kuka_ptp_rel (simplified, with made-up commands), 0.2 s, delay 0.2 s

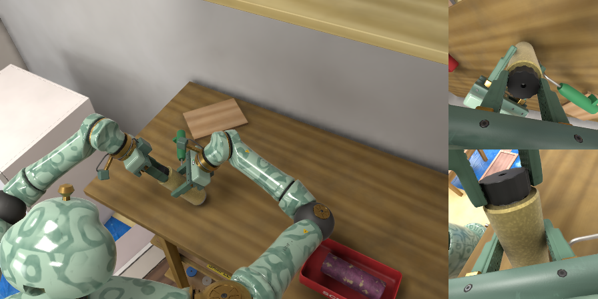R joints 84 49 -64 99 -93 81 -71, 555 -126 876, -1 72 -69, 100 1 -1, 52. L joints 98 9 -65 83 -121 97 154, 555 -93 940, -1 -55 -84, 92 32 -22, 41. Torso joints 172. Base. Camera -103 -260 1778, 65 -1 -76, -8 -99 -6

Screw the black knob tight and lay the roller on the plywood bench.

R: GRIP(42.4)
L: PTP_REL {A1 1.46, A2 0.87, A3 -2.30, A4 0.38, A5 3.07, A6 -2.77, A7 -23.08}
L: GRIP(30.6)
